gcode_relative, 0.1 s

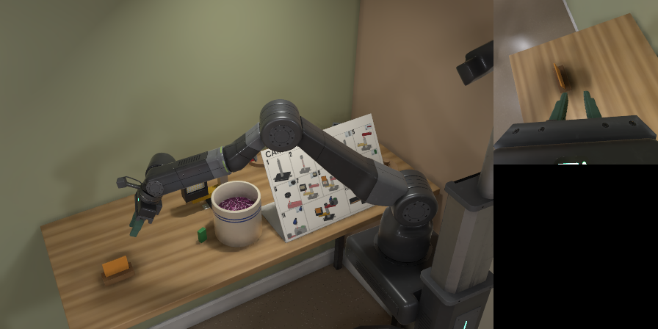R 404 709 138, 10 48 -87, 98 -20 0, 30. Base. Camera -786 801 1191, 75 -29 -60, -39 -92 -5

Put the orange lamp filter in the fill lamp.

G91 G1 X-6.1 Y10.0 Z-3.4 A0.4 B0.0 C3.5 S29.8
